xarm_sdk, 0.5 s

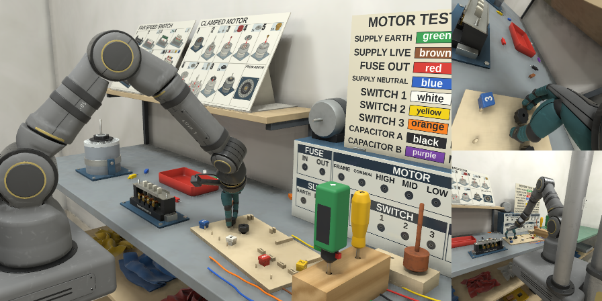R 511 -31 28, 0 0 -100, 75 66 0, 43, tips 13 11 105, 20 67 106, 5 67 105. Base. Camera -135 -810 442, 61 76 -23, 78 -63 0
arm.set_servo_cartesian([510.7, -31.2, 27.9, -179.8, 0.1, 131.6])
arm.set_gripper_position(457)
arm.move_thumb(12.6, 11.2, 104.6)
arm.move_index(19.9, 67.0, 105.5)
arm.move_middle(5.4, 67.2, 105.4)
base.move(0.0, 0.0, 0.0)

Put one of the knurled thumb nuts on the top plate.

arm.set_gripper_position(268)
arm.move_thumb(12.6, 20.1, 104.7)
arm.move_index(19.9, 56.9, 105.5)
arm.move_middle(5.4, 58.0, 105.4)
base.move(0.0, 0.2, 0.0)
